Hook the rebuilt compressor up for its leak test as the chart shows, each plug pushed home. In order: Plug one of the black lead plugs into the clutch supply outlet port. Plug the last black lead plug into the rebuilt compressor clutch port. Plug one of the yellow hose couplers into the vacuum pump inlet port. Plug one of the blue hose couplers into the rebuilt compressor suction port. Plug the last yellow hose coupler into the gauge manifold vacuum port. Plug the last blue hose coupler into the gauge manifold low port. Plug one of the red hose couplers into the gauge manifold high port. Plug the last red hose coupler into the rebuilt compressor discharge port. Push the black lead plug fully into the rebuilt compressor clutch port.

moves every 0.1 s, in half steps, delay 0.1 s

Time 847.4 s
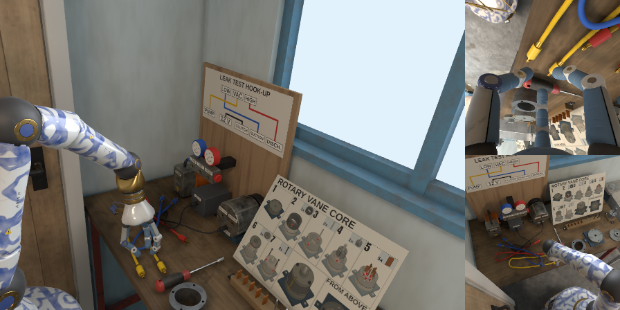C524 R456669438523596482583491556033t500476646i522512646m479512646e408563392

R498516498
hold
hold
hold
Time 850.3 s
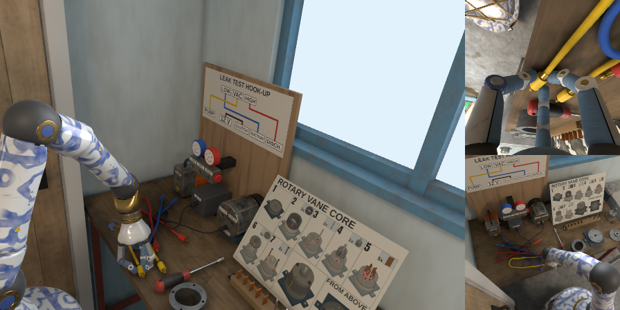C524 R453684437521596481586491551017t500483646i512509645m487510645e413566400

hold
R502506500t500516492i483489489m516488489
Rt500526485i472482477m527481478
Rt500531480i468479470m530478471
Rm525479474
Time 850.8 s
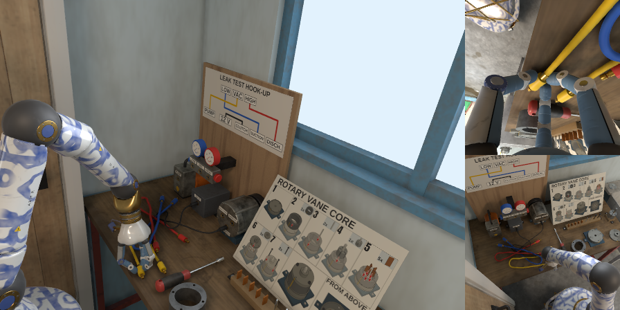C524 R453684437521596480586492551011t500483645i509509644m494510642e413566400

R502498500m523479475
R502484502i471479472m523479476
R502466500500496500500t500529482i473480475m521480479
R500450502500490500500t500523487i479484483m515483486
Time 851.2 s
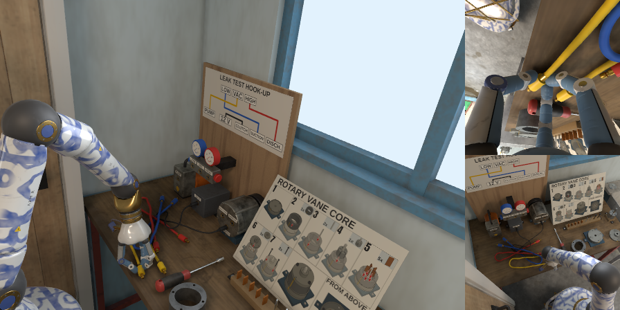C524 R453684437521596480586491551010t500484645i508508643m497510641e412566399

R499438512500480500500t500522488i480484484m514484487
R496434526500470500500t500524487i478483482m516483485
R493450558500458500500t500527484i475481478m519481481
R489472591500450500500t500530481i472480474m522480478
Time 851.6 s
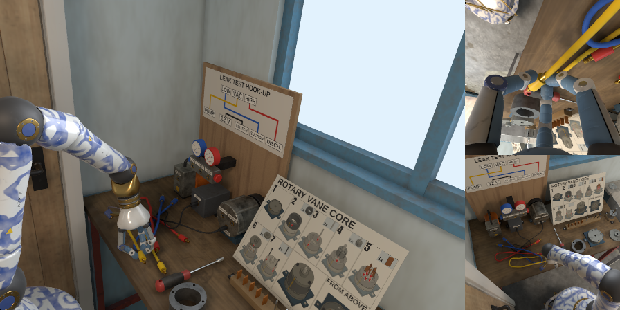C524 R453672439523596483579491560010t500483645i508509643m496510642e408563392

R486488603498444502500t500531480i471479472m523479476
R486496601500440502500
R488500597500440500500i471479472
R487500593500440500500e524518537
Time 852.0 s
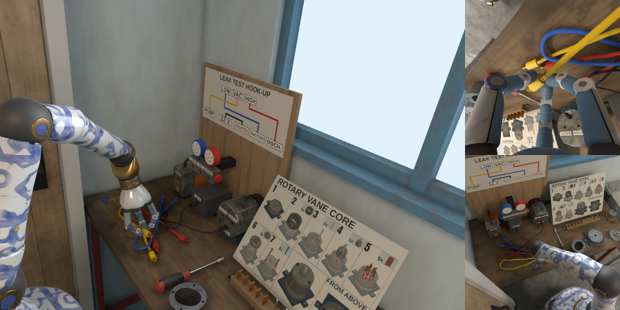C524 R451666460527596494546493589009t500484646i508508643m497510641e410565399

R489500591502440500500
R491500591502438502500
R489500591502438502500
R489500591502440500500
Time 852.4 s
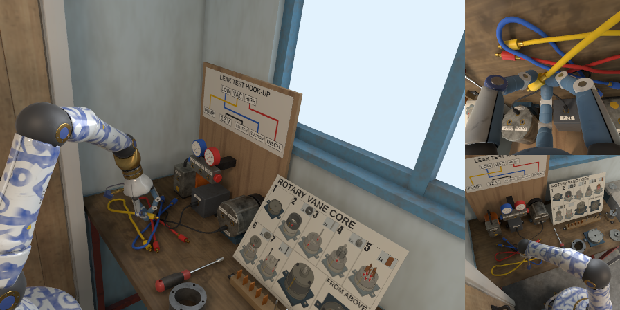C524 R448666481527596505502494600009t500483646i508508643m497510641e415570407

R489500593502440500500
R490500597502440500500
R492500603502440500500
R496502604502442500500
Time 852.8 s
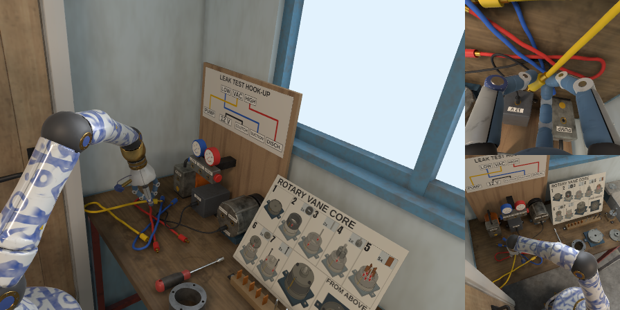C524 R446666502522596516458495591009t500483646i508508643m497510641e421577417

R506504602502450500500
R515504593502458500500
R524504575502470498500
R531506558502480498500
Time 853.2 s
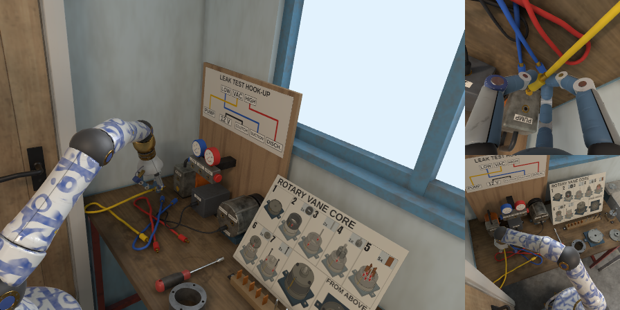C524 R447667524514597522427495569009t500483646i508508643m497510641e428591431

R530504540502490500500
R525504525502496500500
R515502511t500529482i473480475m521480479
Rt500524486i479484482m515483485
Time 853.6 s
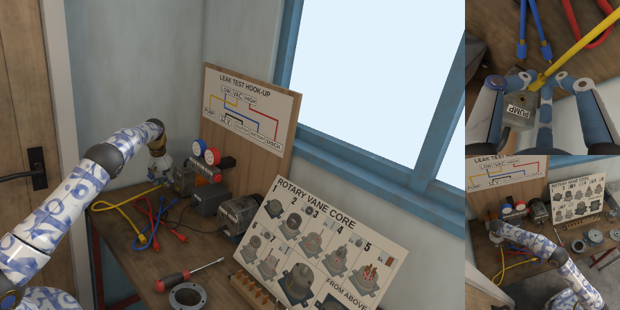C524 R452668533512597523421495561009t500483646i508508643m497510641e430603439

Rt500523488i480484484m514484487
hold
Rt500523487
R502498504502504500500
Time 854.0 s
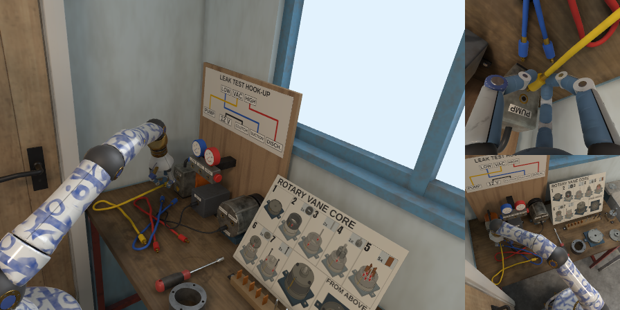C524 R453668533512596524421495561010t500483646i508508643m496510642e430604439

R503496510502506500500
R503496512500506500500
R503498510500506498500
R503498510500508498500
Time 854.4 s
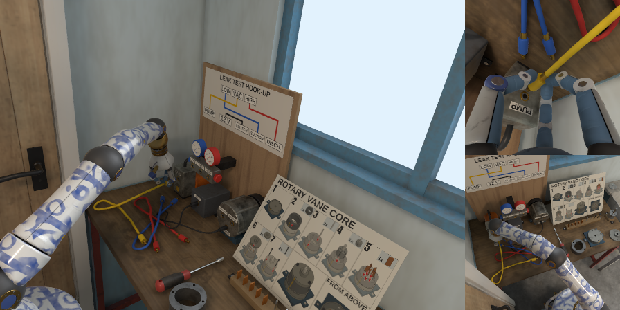C524 R453667535513596524423495563010t500483646i508508644m496510642e429606441

R503496510500508500500
R503496512502506500500
R505496510502506500500
R504498508
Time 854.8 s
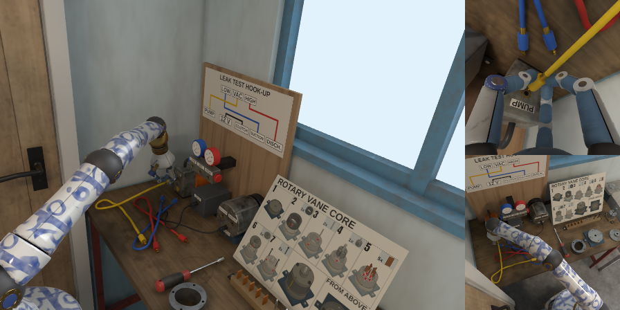C524 R454667537515596524426495567010t500483646i508508644m496510642e427609443

R506500508
R510498507
R510500507
R508500508
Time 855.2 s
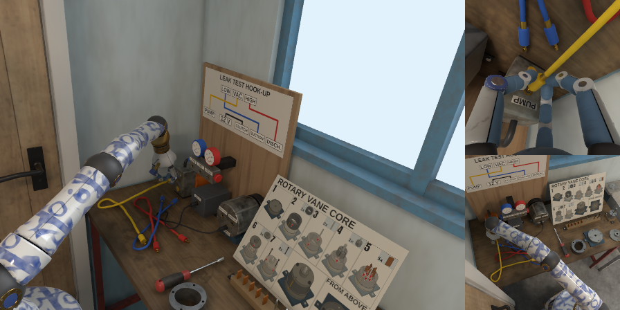C524 R456666539515596524427495569010t500483646i508508644m496510642e426614446

R506500504500500498500t500525486i477483481m516483485
Rt500528483i474481477m519481481
R504500502t500531480i471480473m522479477
Rt500532479i470479471m523479475
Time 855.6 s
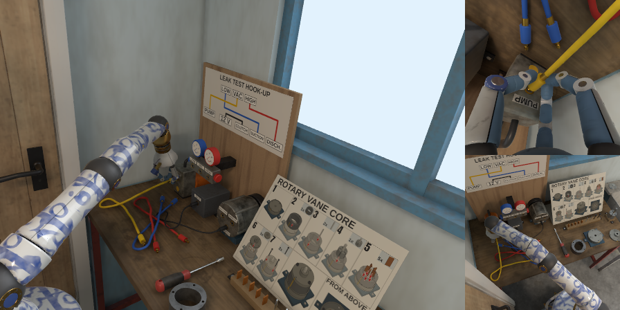C524 R456667540516596523427495569010t500483646i508508644m497510641e425617448

hold
hold
R504500504506500494500
R504500506513500485500
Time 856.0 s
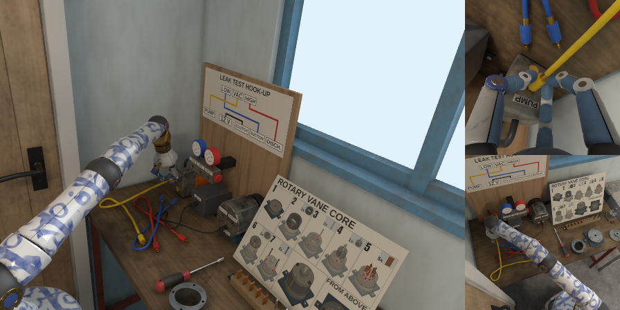C524 R456667540516596524427495569010t500483646i508508643m497510641e425617448

R508498506
R515496509502500498500
R519498515
R523498517
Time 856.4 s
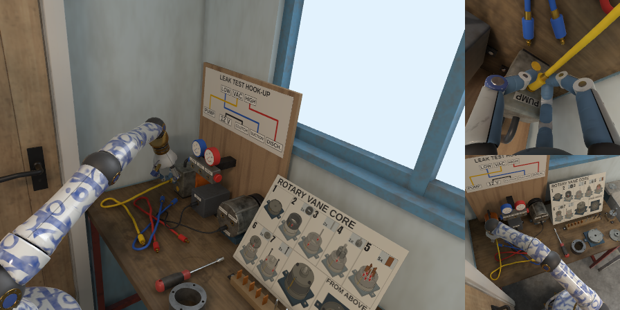C524 R458667541521594527427496569010t500483646i508508643m497510641e426611445

R519502513
hold
R510502505
R504502502
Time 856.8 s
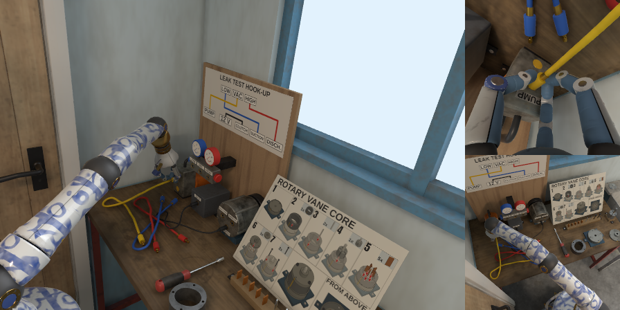C524 R458666542521594527427496569010t500483646i509508643m499510641e425616447

R502500498
R500500498
R500500498
hold
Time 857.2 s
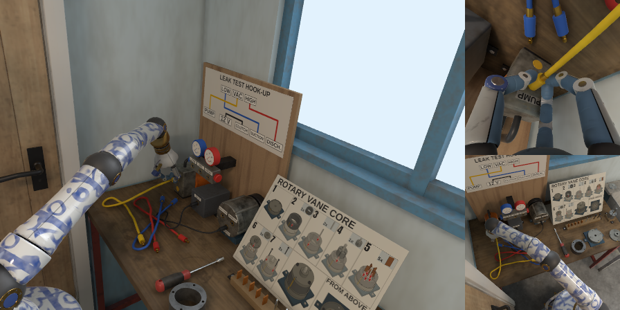C524 R458667541522594528428496569009t500483646i508508643m497510641e426612445

Rt500531480i471479473m522479477
Rt500526485i477483481m516482484
Rt500523487i479484484m515485487
Rt500519490i484487488m510487491
Rt500506496i498495497m498495499
Rt500495500i510502502m486502504
Rt500493501i513504503m483503505
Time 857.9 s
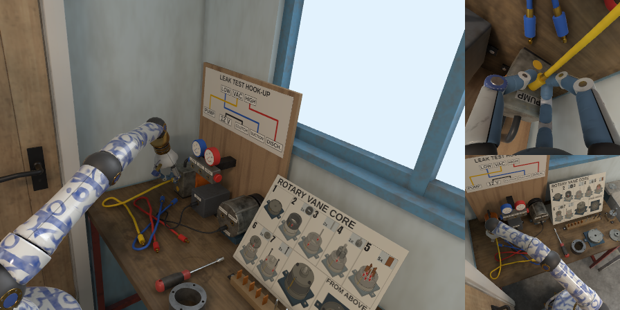C524 R458667541522594528427496569011t500482646i508509644m495510642e426611445

Rt500493501i515504503m481503505
Rm482505504
Rt500499500i503501501m481504504
R504498502t500501500i499500500m480504504
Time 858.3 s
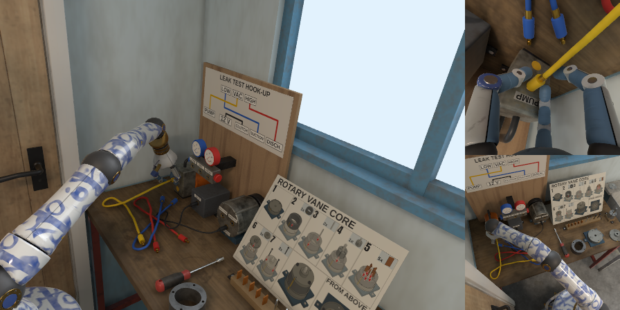C524 R458667541522593528427496568030t500474647i523513647m488512644e426610444

R502494498i498499500m480504504
R496488494m479503503
R487474487m480502503
R477464479500500502500m482500502
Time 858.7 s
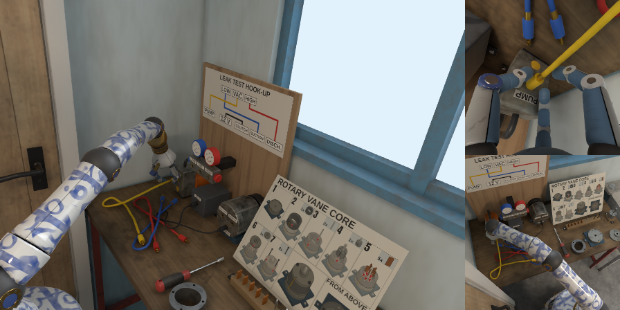C524 R456665540522593528427497568034t500476647i521512647m479515647e426608443

R468464474500488502500m488499501
R462472468502472502500m503498500
R473480457504454502500m512498499
R489486447504442502500m513498498
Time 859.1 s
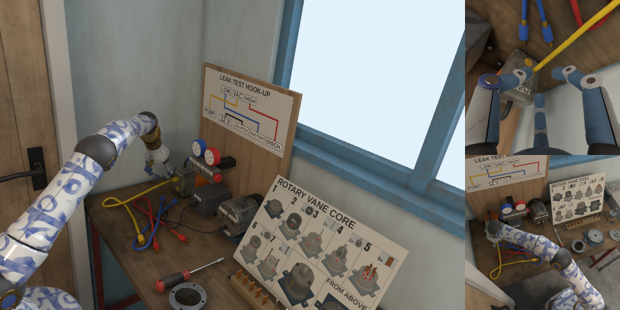C524 R450659534517593533418495557040t500476647i521512647m468514648e427596435

R505500448504436504500
R515512453504434504500e573496442
R518530465506436506500m502500500
R515546477504440506500
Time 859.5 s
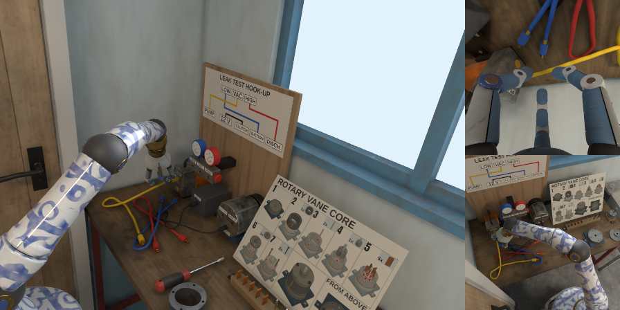C524 R450660524499592539401493513033t500476647i521512647m478512647e438589421

R509554489504452504500
R506554496502468504500
R502544498500484502500
R500534500500494500500
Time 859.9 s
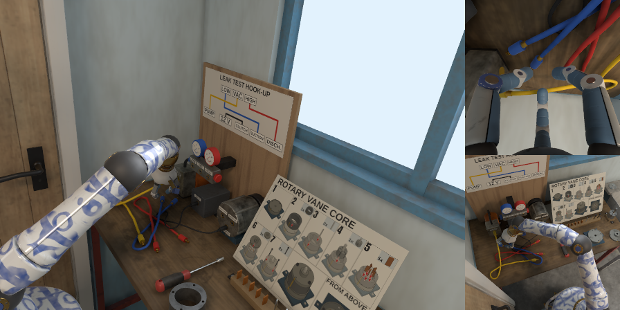C524 R451670522485591539402490484033t500476647i521512647m479512647e450597419

R500520498
hold
hold
hold
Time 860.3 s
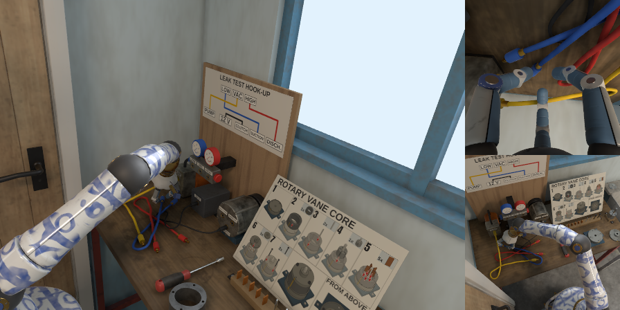C524 R452675521484591538402490481032t500476647i521512647m479512647e451599419

hold
R497504512500502500500
R494510526500504500500
R492518533498508500500
R494522530498510500500
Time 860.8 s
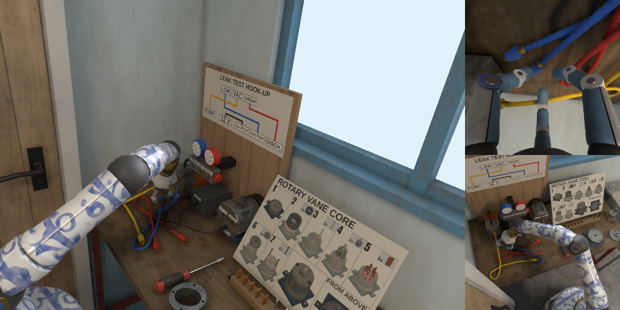C524 R451676524484591538402490482032t500476647i521512647m480513647e450601422

R495526520
R499528510500504500500m496498500
R500524504
R498518502m496500501
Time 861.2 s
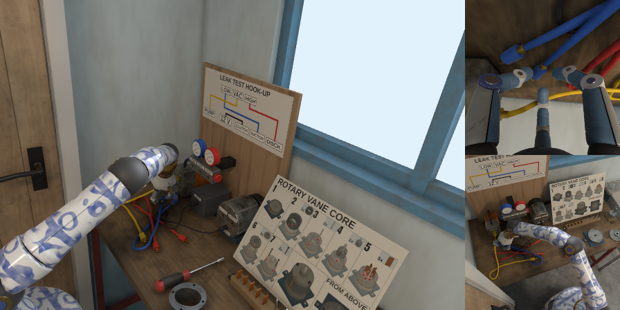C524 R450680528485591538401490487031t500476647i521512647m481512646e449605426

R498514500
hold
Rm498503502
hold
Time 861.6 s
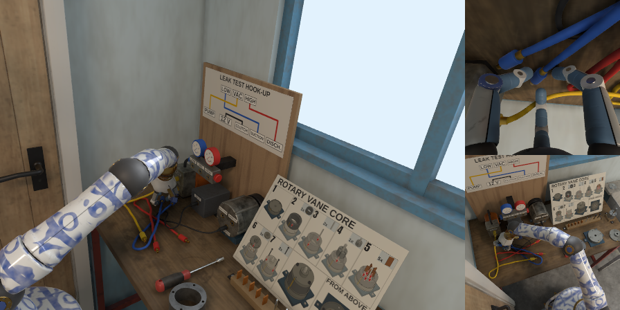C524 R450683528486591539401490487032t500476647i521512647m478510646e449605426

Rt500503500i498499500m502502501
Rt500506500i496497500m505500500
R498510502i496497500m506499500
Rt500506500i495497500m505499500
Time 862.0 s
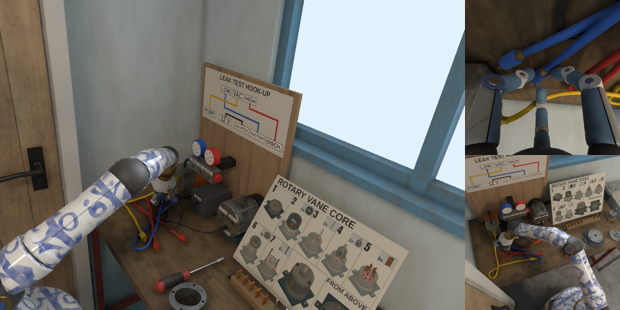C524 R450683528486591539401490487026t500480647i519510647m480509646e449605426

R498512500t500505500i495498500m505499500
Rt500506500i495498500m505499500
R498512500t500500499i499499499
Rt500504498i496497498m504500499
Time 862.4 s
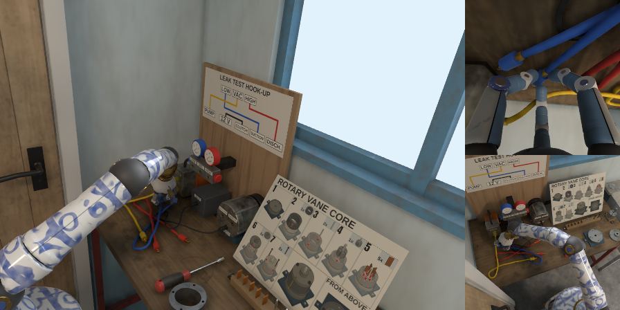C524 R450683528486591539401490487018t500485648i514509647m484508647e449605426

Rt500508497i491494496m509497497
Rm509497496
hold
hold
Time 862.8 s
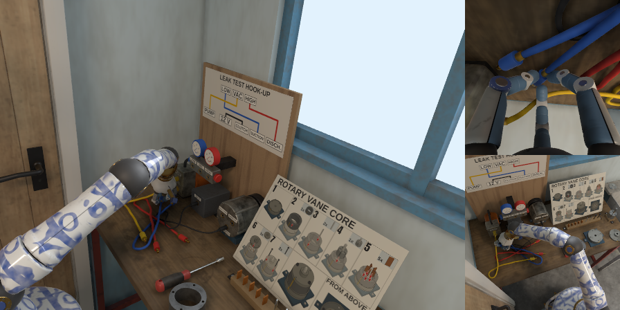C524 R450683528486591540401490487015t500486647i512509647m485508646e449605426

hold
hold
hold
hold
R498510502
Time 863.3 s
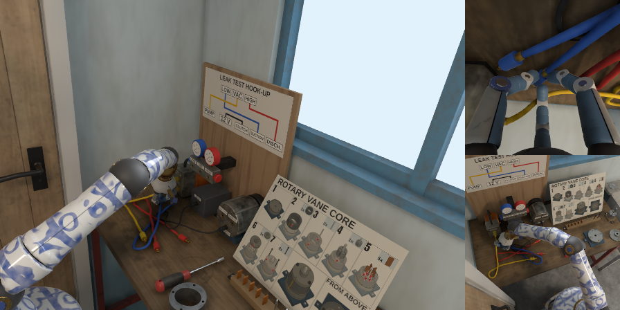C524 R450683528486591540401490487013t500486647i512509647m487507645e449605426

R498506502t500505498i496495497m504498499
R498502502t500498498i501499498m499501500
R496502502490498497500t500492500i507502500m493504502
R496502502482498495500t500491500i509503500m491505502
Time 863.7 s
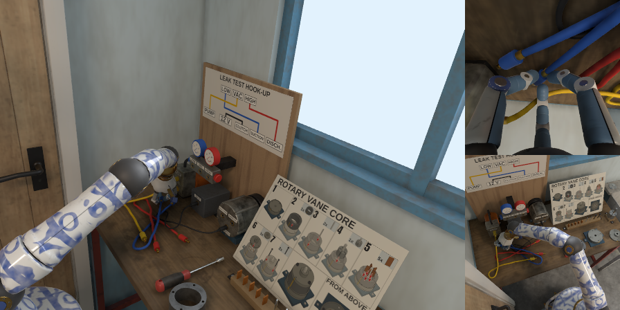C524 R450683529486591538401490487015t500484646i513509646m487508645e449605426

R496504502478500495500t500492500i508503501m491505502
R498506502480500495500t500497500m493504502
R496508502486498497500i501501500m494504501
R496510502m494504501
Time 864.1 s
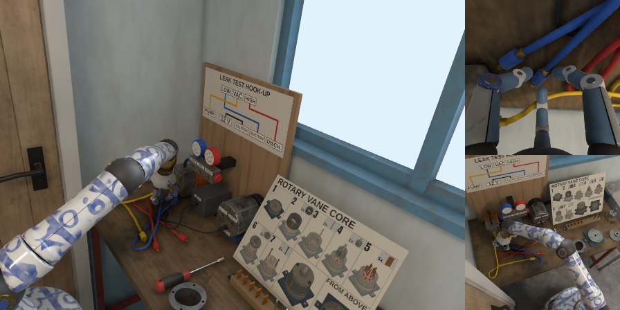C524 R450682528488596527401491488031t500476647i521512647m480510646e445608432

Rm495505502
hold
Rm496505502
hold
Rt500503500i498498500m500502501
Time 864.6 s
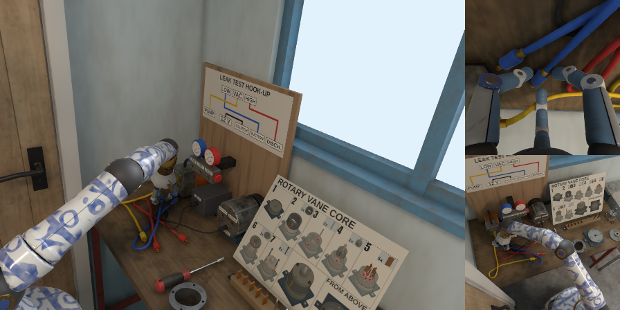C524 R450682528488596526401491488032t500476647i521512646m478511646e444609434

R496512502t500505500i496497500m503500501
R494516502t500505500m504499500
R494518500t500505500i496498500m504500501
R494516500t500505500i496498500m503500501
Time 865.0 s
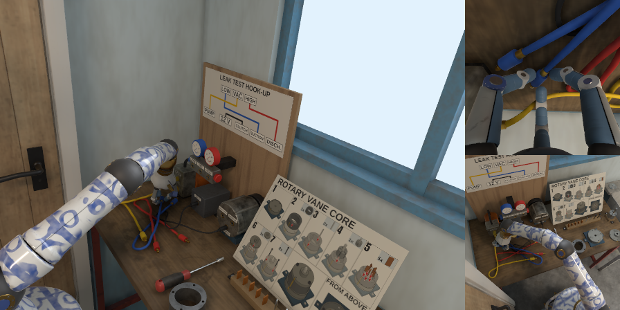C524 R450683529488596526401491488023t500481647i517510647m482508646e444609434

R496516502t500500499i496498500m499503501
R496516502t500499499i496497500
Ri496497500
Ri498498500
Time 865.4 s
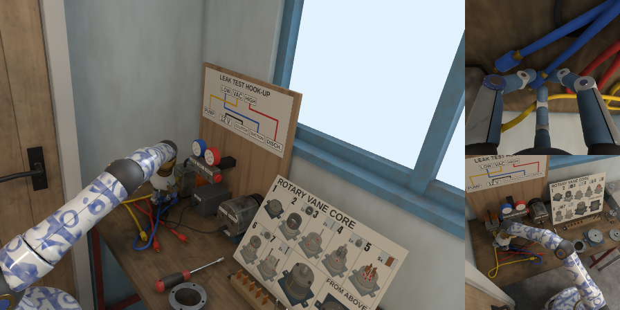C524 R449684529488596526401491487020t500481646i513508647m484509646e444610434

R498512502t500503499i497497498m503499499
Rt500507497i493495495m507496497
Rt500509496i490493493m510495495
Ri491494494
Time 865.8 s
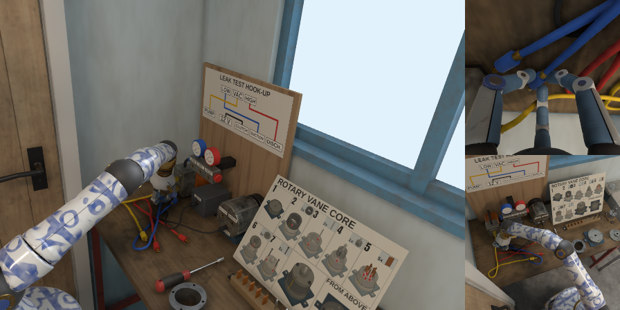C524 R449684529488596526401491487016t500481646i511507646m486508645e444610434

Rm507496497
R498510500m505496498
hold
hold
